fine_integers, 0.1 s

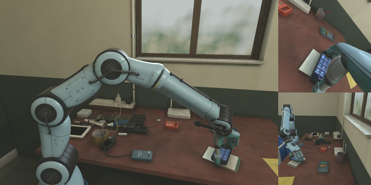R 531 -649 39, -5 -10 -99, 92 -40 0, 114, tips 18 -18 144, 25 129 146, 5 129 147, -14 126 144, -33 122 123. Camera -200 -428 565, 92 22 -33, 23 -97 0
53142,-64919,3909,25762,16850,-1522,11420,1760,-1829,14425,2485,12904,14566,492,12915,14665,-1422,12649,14447,-3295,12214,12281

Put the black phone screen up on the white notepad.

53079,-65669,3070,25749,16741,-1575,11420,1638,-1401,14525,2522,12406,14729,488,12690,14709,-1371,12479,14497,-3322,12348,12241
